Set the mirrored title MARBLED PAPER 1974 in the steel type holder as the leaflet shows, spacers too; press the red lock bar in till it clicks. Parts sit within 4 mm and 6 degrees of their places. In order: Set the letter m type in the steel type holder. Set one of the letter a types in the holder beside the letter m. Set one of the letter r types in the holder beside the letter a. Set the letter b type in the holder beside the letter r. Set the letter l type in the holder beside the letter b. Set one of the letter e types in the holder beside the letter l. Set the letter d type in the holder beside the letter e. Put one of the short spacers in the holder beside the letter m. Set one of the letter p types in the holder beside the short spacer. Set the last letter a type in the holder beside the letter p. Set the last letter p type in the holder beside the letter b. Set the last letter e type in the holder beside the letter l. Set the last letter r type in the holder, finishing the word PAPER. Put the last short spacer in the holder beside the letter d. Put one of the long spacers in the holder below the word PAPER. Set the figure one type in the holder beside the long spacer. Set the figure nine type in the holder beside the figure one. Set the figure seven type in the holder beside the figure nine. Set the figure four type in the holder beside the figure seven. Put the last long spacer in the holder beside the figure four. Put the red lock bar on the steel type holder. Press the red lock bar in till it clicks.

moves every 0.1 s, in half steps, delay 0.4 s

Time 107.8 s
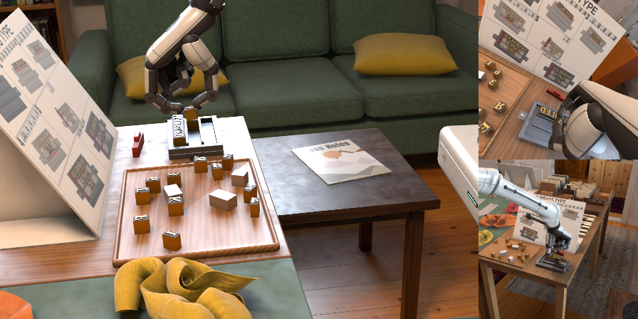C524 R468603543519598498402519501006t524547655i525585656m509564589r485561579l469560572e574486514

hold
hold
hold
Rt501508496i501493498r500501500
hold
R502498498
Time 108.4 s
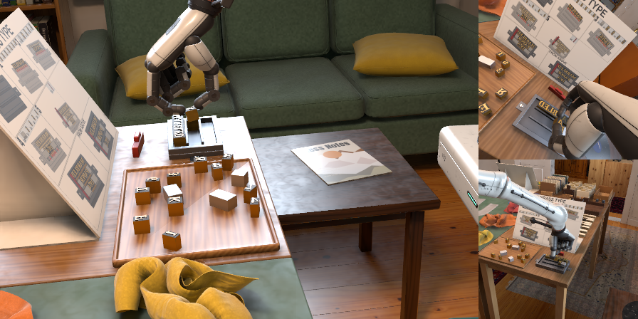C524 R468605546519598500403519488006t524547655i525585656m509564589r485561579l469560572e571488517

hold
hold
hold
R504508499500502500500
R504518499498504500500
R502520500
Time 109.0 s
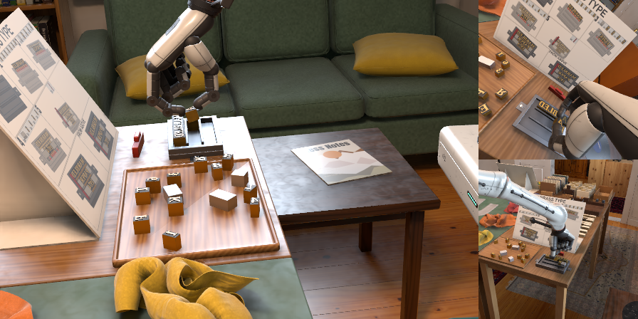C524 R468605546519598500403519488006t524547654i525585658m509564589r486561579l469560572e571488517

R500516502500502502500
R502508502500500510500
R504502499498500519500
R508500500497500525500
R509502502497500527500
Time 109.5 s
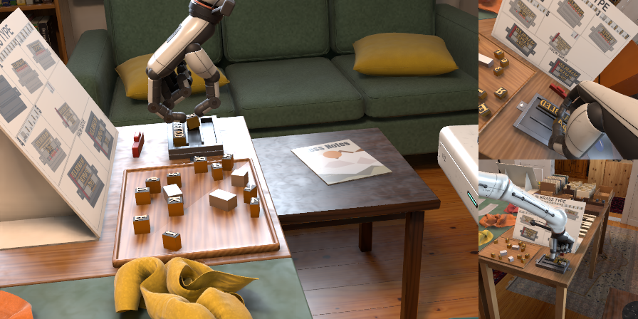C524 R468609546519598499402519490006t524547654i525585658m509564589r486561579l469560572e570489518

R507502505498500523500
R505502507499500515500
R504502507498500502500
R500502508499500494500t501506497i501494497
R499500506t500502499i500498499
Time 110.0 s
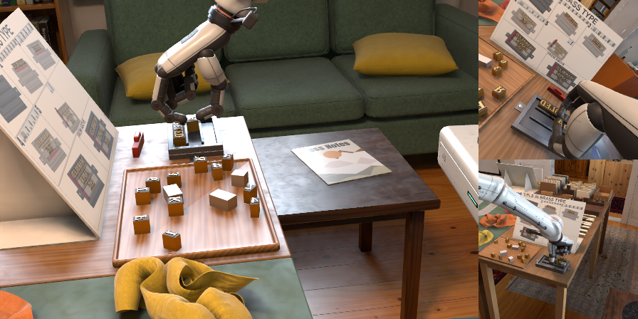C524 R468610546501600498401500490006t524547654i525585658m509564589r486561579l469560572e574486518

Rt500499500i500501500
R502500502502500498500i500502501
Rt500498500i500503501
Rt500497500i499504501
Ri499505501
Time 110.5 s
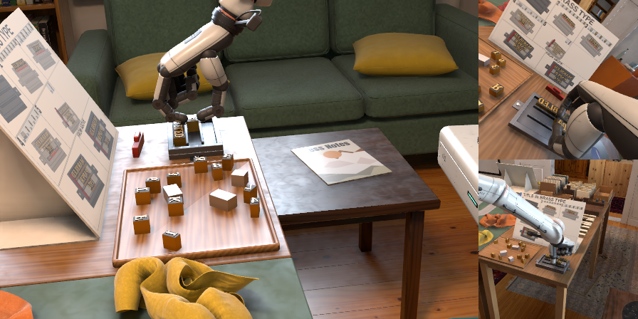C524 R468611548499600497401499490006t524547655i525585657m509564589r486561579l469560572e574486519

Rt500499500
Ri499504501
Ri499504501
Ri499504501
hold
Ri499503502r501500500l499500500
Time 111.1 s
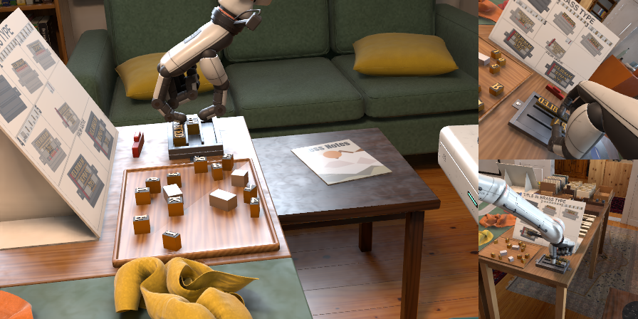C524 R468611548500600497401500490011t524544654i525588657m509564589r486561579l469560572e574487519

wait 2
R503486493500496500500
R503470485500488500500r499500500l501500500
R505468473500476500500i500501500m500499503r499499502l501500502
R509478464500464500500i500498499m500499508r499499505l502497506
R513488453500454500500i500498498m500499508r500498505l501498504
R513492444500448500500i500498498m500500509r500497509l501499506
R513498442500446500500i500499499m500500508r500498507l500499503
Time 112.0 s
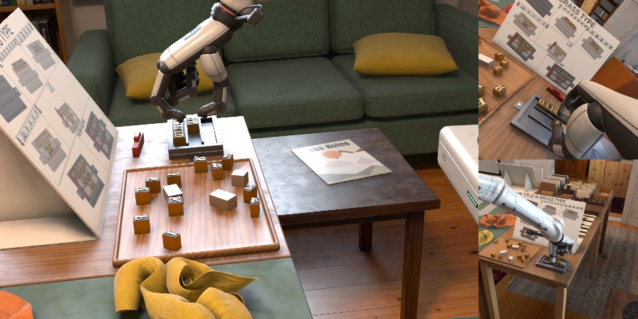C524 R468608547500600497401500485012t524544654i524592659m509564589r487561579l468560572e576486518

R513500442498446500500i500499500m500498506r500501505l502497505
R513498442498446500500m500499504r500500503l501498504
R515498442498444500500m500500502r500500503l501499504
R515500442498444500500r500499502
R513500442498446498500r500499502l500500502
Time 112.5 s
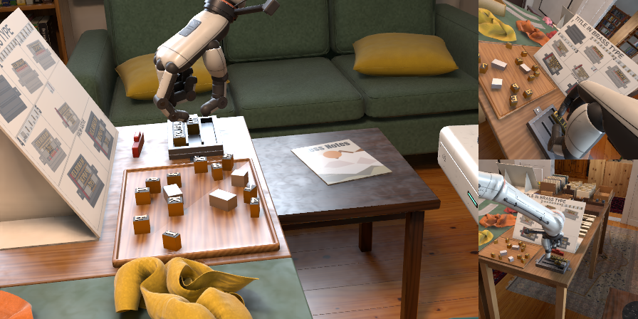C524 R471605534500600500416500445011t524544654i525590657m509562601r486558589l469557579e574486517

R513498442498446498500r500499501
R513498442498446498500m500500501
R515502442500444498500
R513506444500446498500
R514510448498452498500
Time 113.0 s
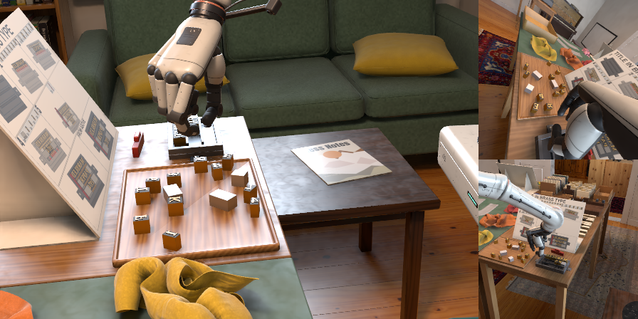C524 R474605518499600500455500411010t524544654i525590657m509562605r486558593l470555584e568489517

R511514455498458498500
R509516465498468498500
R505516476500478498500
R505510485500486498500
R504506491500492500500
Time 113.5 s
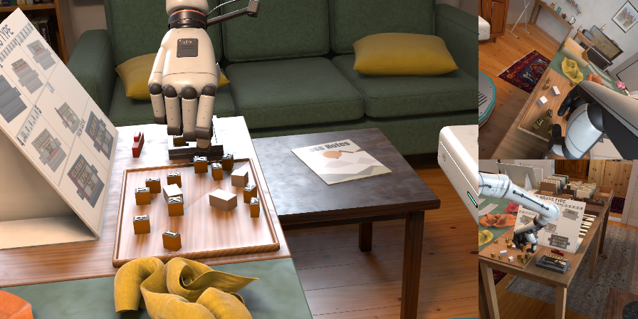C524 R477606504499600500503500400010t524544654i525590657m509561605r486557594l469555585e560494513

hold
hold
hold
R513502502
R523506502500498500500
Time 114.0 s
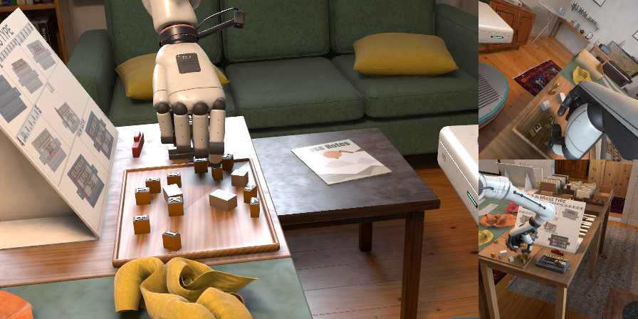C524 R479610497500600500524500403010t524544654i525590657m509561605r486557594l469555585e555497510

R521512502500496500500
R515516501
R509514502
R504508501i500497500
R502504500i501494500
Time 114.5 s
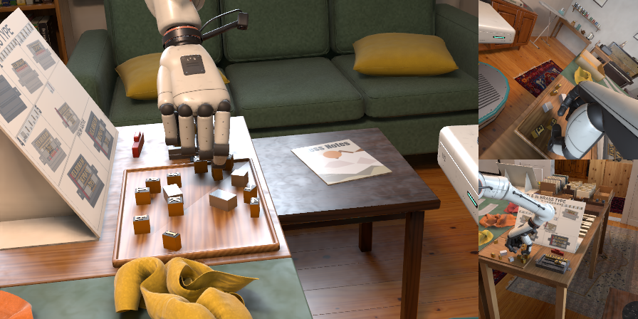C524 R481610497500600500524500403010t524544654i525590657m509561605r486557594l469555585e556496510

hold
Ri501494499
Ri500494499
Ri500498500
Rt500503499i500498499m500500499r500500499l501501499
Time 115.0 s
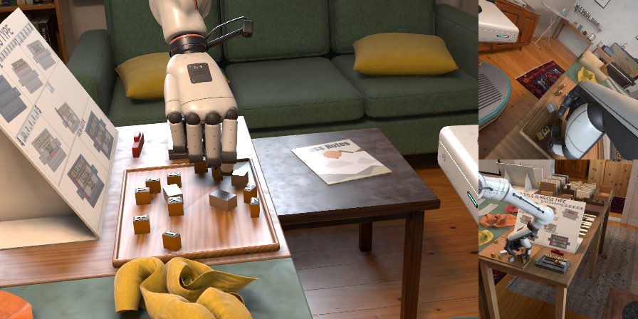C524 R483614497500600500525500403008t524544654i525586657m509561605r486557594l469555585e556496510

Rt501505498i501498498m500500496r500501496l501501497
R500496502t501506498i501496498m500500495r500500496l501501496
R500482502m500500495r500500496l500500496
R502464502t500506498i500495498m500500496r500500496l500500497
R501452504500506500500m500500496r500500496l500501497
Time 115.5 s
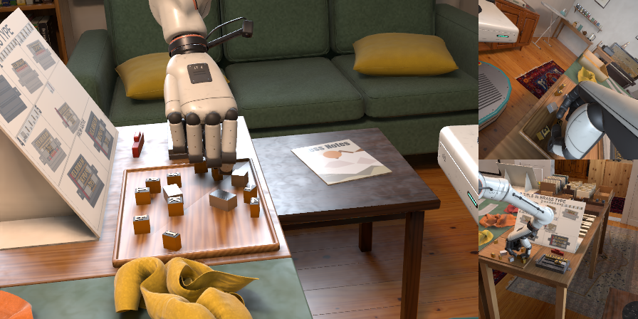C524 R483614497500600500525500403007t524544655i525582657m509561605r486557594l470555584e556496510

R498452511502514500500t501507498i501493497m500500496r500501496l501501497
R494464522504524499500t501508498m500500496r500501496l501501497
R492476530508534500500t501509497i501492497m500500496r500501496l500501497
R487488539510544500500
R486492544510552500500i502492496m500501497r499501497l500501497
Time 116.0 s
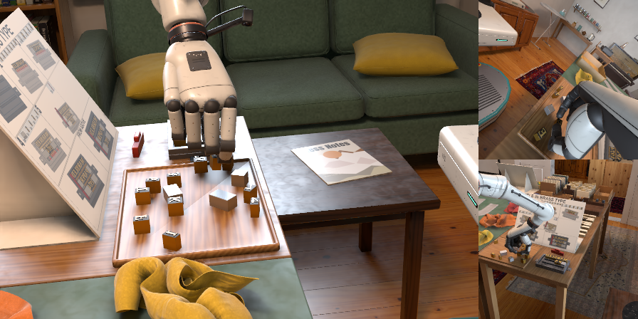C524 R482606498500600500522500403006t524545655i525583657m509562597r486557587l470557578e560493510

R485496546508554498500
R485498546508554498500m500501497r499502498l500501498
R485500548508554498500
R485498548508556498500m500501498r500502498l500501499
R485498548508554498500
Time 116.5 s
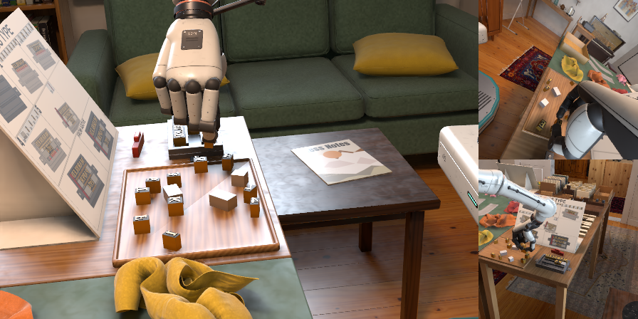C524 R479602507502600507488507401006t524545655i525583658m509562593r486558582l469558574e566489511

R484498550508556498500
R484498550506554499500
R484498550504554499500
R486500550504554499500
R485502548504554499500
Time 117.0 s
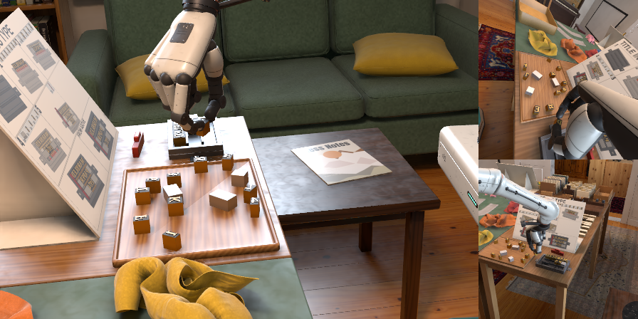C524 R475602520511599510441514421006t524545655i526582657m509563589r486561580l469560572e571487513

R487504546504548499500
R489506537504540499500
R493510528502532502500
R496510521502522502500
R498506513502514502500
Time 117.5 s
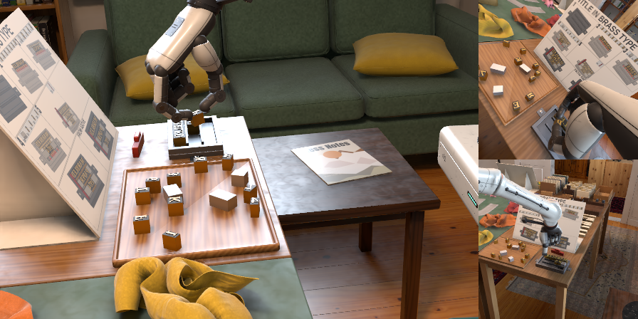C524 R471602534518598504410518462006t524545655i526582657m509564589r486561579l469560572e573486514

R499502506502508502500
R500500502
hold
hold
hold
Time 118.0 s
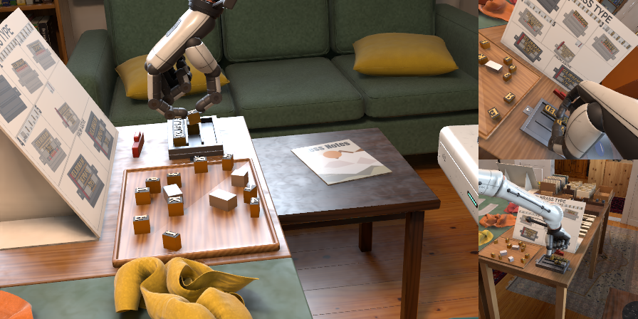C524 R469605541519598499403519488006t524545655i526582657m509564589r486561579l469560572e572487515

R501508506492506500500
R498518511483512497500
R498522511487510498500
R499516504
R502508500498500511500
R506502499498500519500
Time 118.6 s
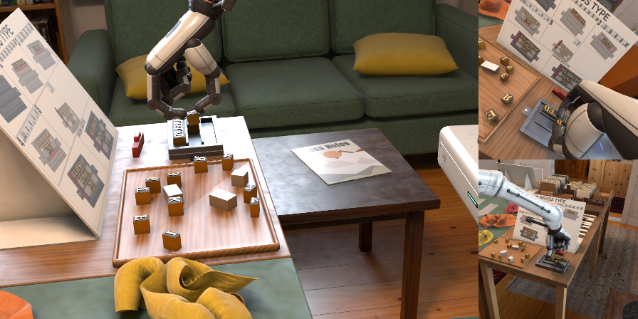C524 R468606541519598497402519490006t524545655i526582657m509564589r486561579l469560572e572487516

R509498502497500525500
R509500502497500527500
R507502507498500523500
R506504509499500515500
R502504510498500502500t502509496
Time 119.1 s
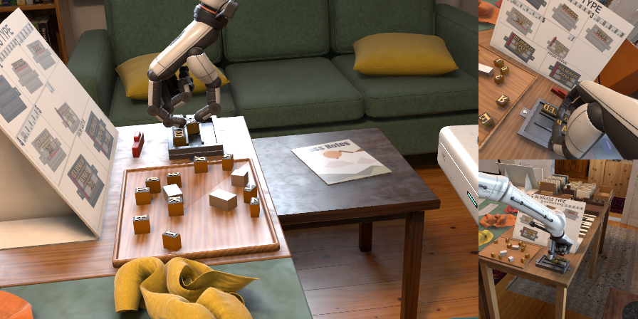C524 R468610542511599490401510493006t524545655i526582657m509564589r486561579l469560572e572487518

R498504511501502494500t501507497i500494497
R497502507501502494500t500502499i500498499
R500500502t499500500i500501500
Rt499499500i500502501
Rt500498500i500503501
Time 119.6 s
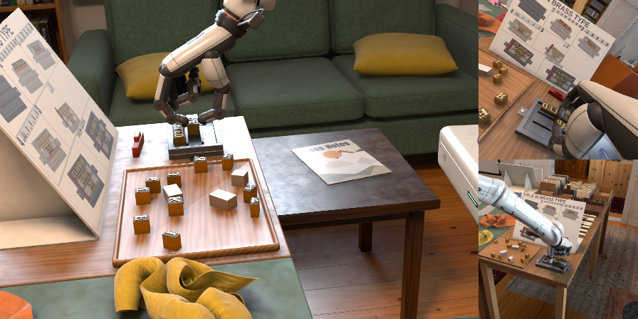C524 R468611544498599489400497493006t524545655i526582657m509564589r486561579l469560572e575486519

Rt500497500i500504501
Rt500496500i499506501
Rt500499500
Ri499505501
hold
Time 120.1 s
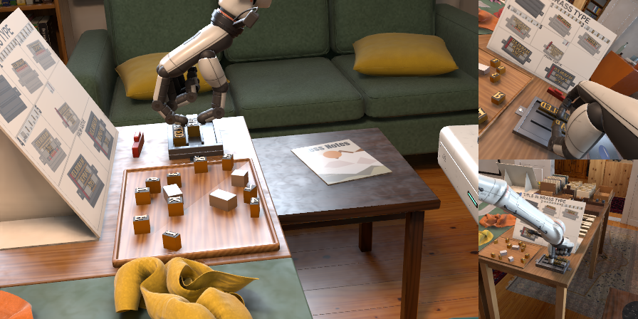C524 R468611545500599489400500494008t524544655i526583657m509564589r486561579l469560572e574487520

Ri500504501
hold
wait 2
Ri500501501
R502496498500498500500r501500500l499500500
R504484491500492500500i500500501
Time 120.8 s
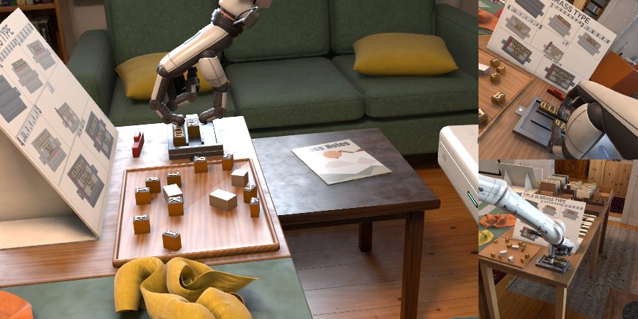C524 R468611545500599489400499494013t524542655i526589657m509564589r486561579l469560572e574487520

R507472484502486502500
R511472473505474503500t500501499i499500499m500499507r499500504l501500504
R517480464505464505500t500502499i499500499m500497510r499498505l502497507
R521488453504454507500m500499512r499497510l502497509
R524492446502446508500m499500509r500499506l501498505
R525496442501442506500r500500505
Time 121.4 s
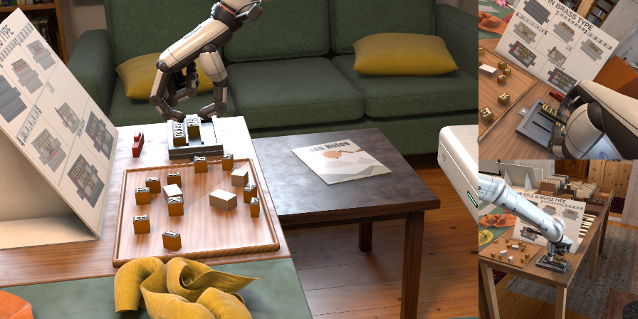C524 R469607543500600490401499486013t524542655i526589658m509564589r487561579l467560572e575486519

R524498444499444506500m500500503r500500503l500500502
R524500444499444504500m500500502
R524500446499444504500r500500503l501500502
R524502444496444503500r500499502l501500502
R522504447496446501500r500499502
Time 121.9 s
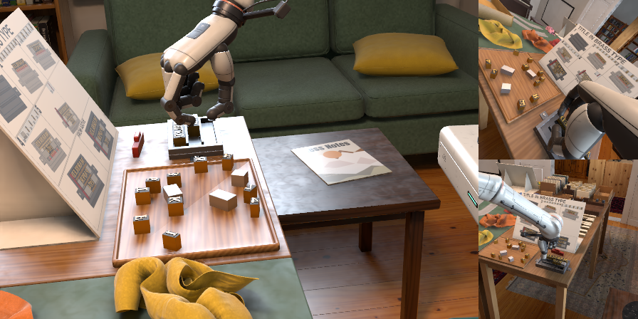C524 R474605529497600494419494441011t524544654i525590657m509562604r486559590l469557581e576485517

R519512451498450500500l500499501
R516516458498458500500
R514518469498468498500
R510516478498476498500
R507510486498486498500
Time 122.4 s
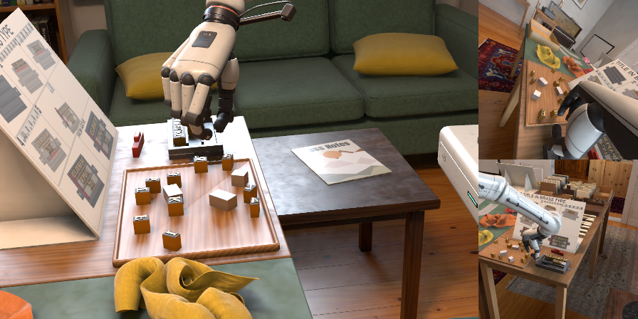C524 R480606514496600493460492409011t524544654i525590657m509561605r486557593l470556584e571488517

R505504493498494498500
hold
R502500498
R502498500500500500500
R502498500
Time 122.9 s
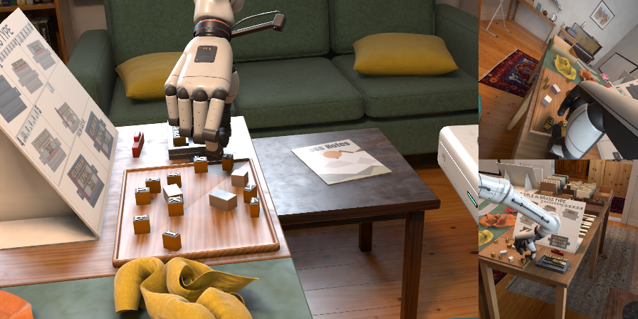C524 R482610508498600491482491402011t524544654i525590657m509561605r486557594l469555584e565491516

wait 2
R514502499
R526506499
R524512499
R516514499
R508514500
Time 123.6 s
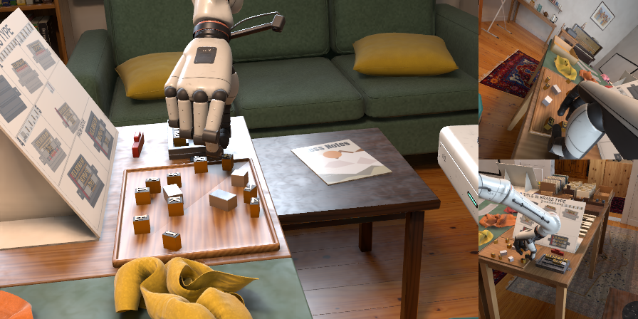C524 R482610507498600491482491402011t524544654i525590657m509561605r486557594l469555584e564492517

R504510501t500502500i500497499
Rt500504500i500494499
Rt500504500i500495500
Rt500504500i501495500
Rt500500499i500499499l501500500
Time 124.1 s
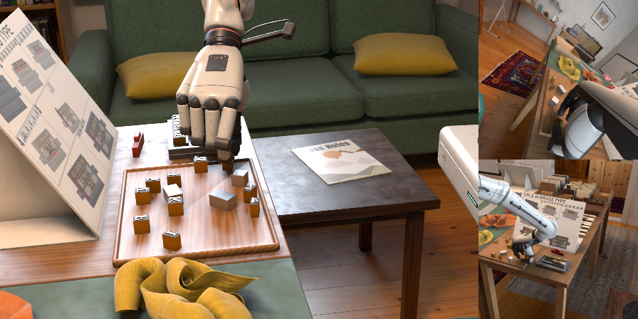C524 R487614507498600491482491402010t524544654i525590657m509561605r486557594l469555584e566491517

Rt501502498i501496497m500500497r500500497l501500498
Rt501505497i501494496m500500495r500500496l501501496
Rt501506497r500500496
R502496500t501507498i501494498m500500495r500500496l501501496
R502482500m500500496r500500496l501501497
R500464500500502500500m500500496r500500496l501501497
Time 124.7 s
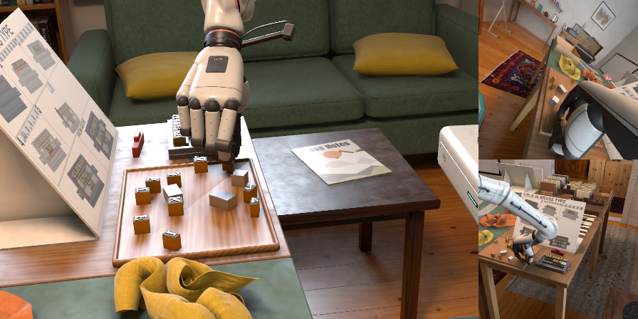C524 R487614507498600491482491402006t524546654i525586656m509562604r486557593l470556584e565491517

R499452504502506500500t501508497i501493497m500500496r500501496l500501497
R496452511504512499500m500500496r500501496l500501497
R489464518505524497500m500500496r499501496l500501497
R485478527507536496500m500501496r499501497l500501497
R478488535509544496500
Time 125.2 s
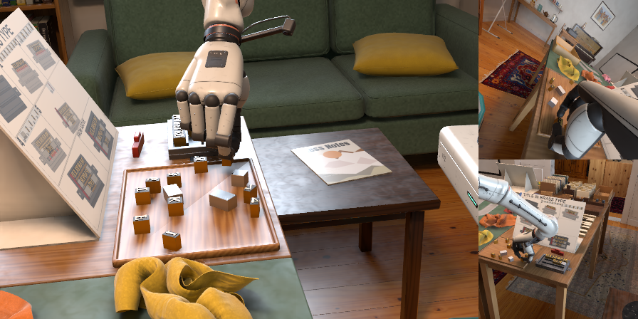C524 R487611507498600491482491402005t525547654i526585656m509562597r486557586l470557578e567490516

R476492542511550494500m500502498r500502498l500501498
R474496542511554494500
R474498544509554494500
R473496546507554495500m500500499r499502499
R475498546507554496500
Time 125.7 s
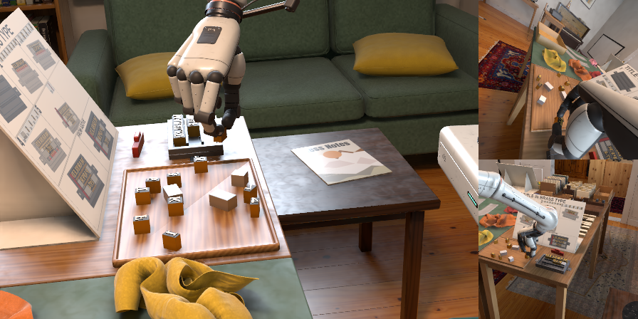C524 R483603514500600497456497410006t525547655i525585656m509563590r486558581l469559573e574486514

R475500546505554497500
R475502546505554497500
R476504542504548499500
R480506533504540501500
R485510527504532501500
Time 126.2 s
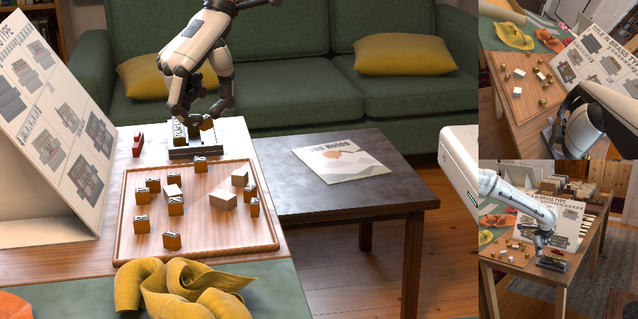C524 R476603526508600501418507444006t525547655i525585656m509564589r485561580l469560572e577484514

R490510520502522502500
R495506513502514502500
R499502506502508500500
hold
R500498500502500502500
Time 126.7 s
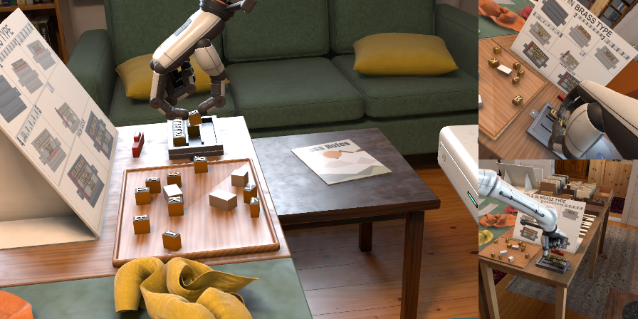C524 R470604536511599499402510482006t525547655i525585656m509564589r485561579l469560572e576484514

hold
hold
hold
R502508502
R502518502
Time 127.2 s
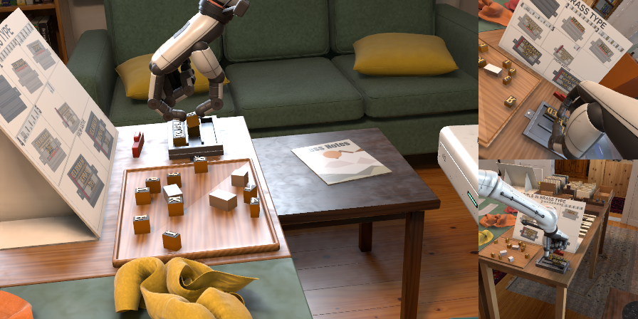C524 R469606538511599499401510489006t525547655i525585656m509564589r485561579l469560572e576485514

R502522502500498500500
R502516502
R502510502498500509500
R504504501498500519500
R506500501496500523500
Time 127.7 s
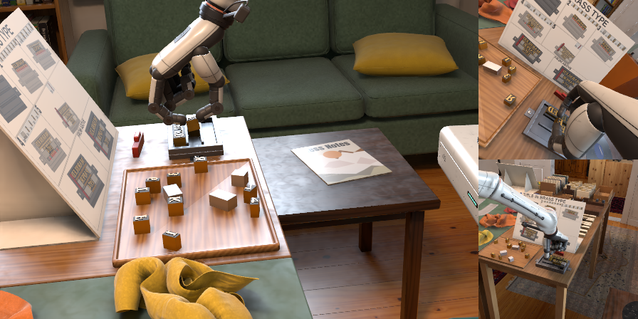C524 R469608539510599499401510489006t525547655i525585656m509564589r485561579l469560572e575485514

R506500501496500523500
R507500503498500521500
R505502505497502517500
R504502507
R500502508500500498500
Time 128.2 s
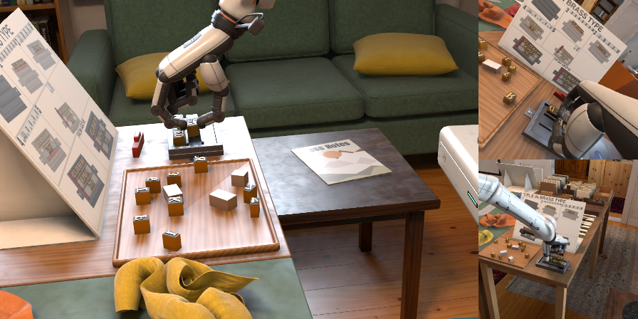C524 R469611539498600497401497488006t525547655i525585656m509564589r485561579l469560572e576485515

R497500507501500494500t500504498i500496499
R499500504501500496500t500501500i500499500
R500498502t500499500i500501500
Rt500498500i500502500
Rt500497500i500503500
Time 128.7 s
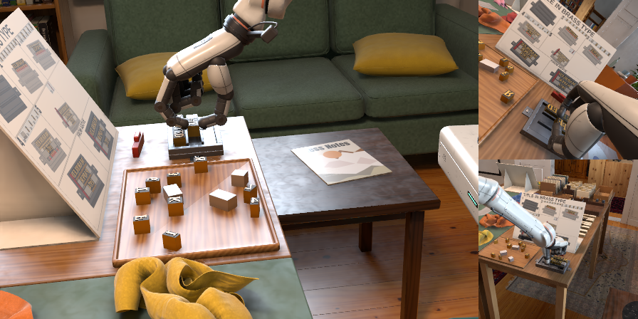C524 R469611541490599496401490489006t525547655i525585656m509564589r485561579l469560572e578484516

Rt500498500i500503500m500499504r500499502l500499502
hold
Rr500499502
Ri499501500r500500502l501499502
Rr500500501
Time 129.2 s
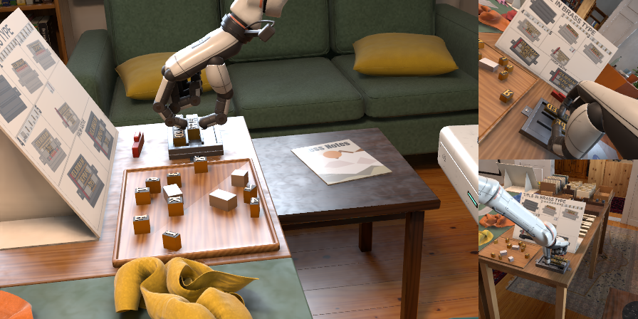C524 R469612541491600497401491489009t525544655i525587656m509564589r485561580l469560572e577484516

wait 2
R502480491501500496500
R502464481500500492500
R504464467504500487500m500499505r500498503l500500502
R507478454505500483500m500499508r500497505l500500504
R509486443504502479500m500500509r500497505l501498507
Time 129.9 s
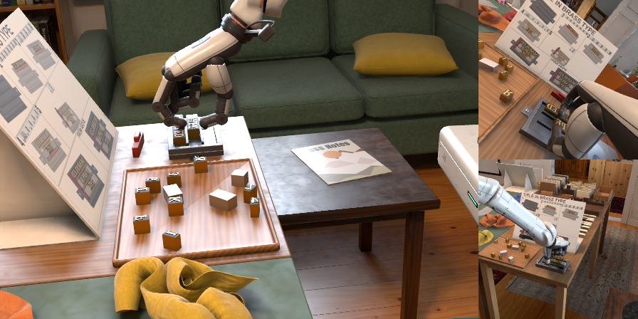C524 R469611541492600497401491489010t525544655i525589656m509563593r486560583l469558575e577484516

R509490435504502479500m500500507r500498505
R513498430504502481500m500500503r500500503l501498504
R513504430503502485500m500500503r500500503l501500502
R512508438500502490500r500500503l501500502
R512512449501502494500r500500503
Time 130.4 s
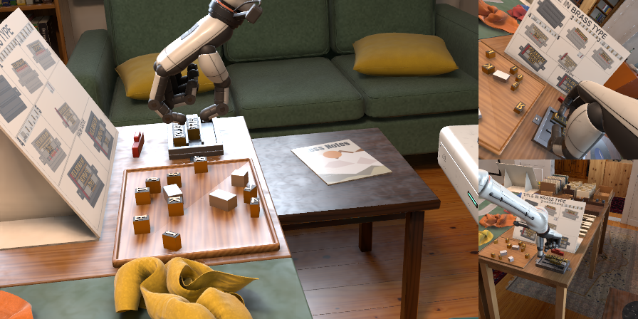C524 R471604527508600500401508490010t525544655i525589656m509562602r486556589l469556582e581482509

R509516462r500501502
R506516470
R504510481498500498500
R504504489
hold
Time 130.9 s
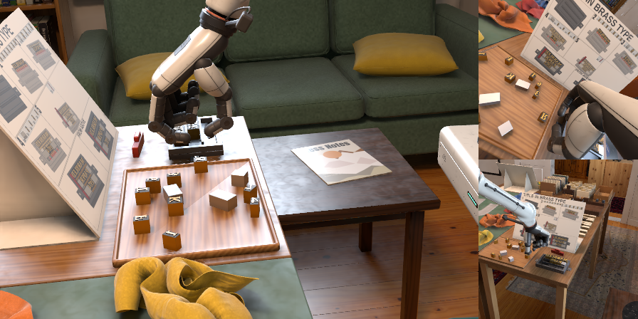C524 R474607513517599502402517492010t525544655i525589656m509561605r486556593l470556584e581482505

hold
hold
hold
R504502487500498502500
R503506475500494502500
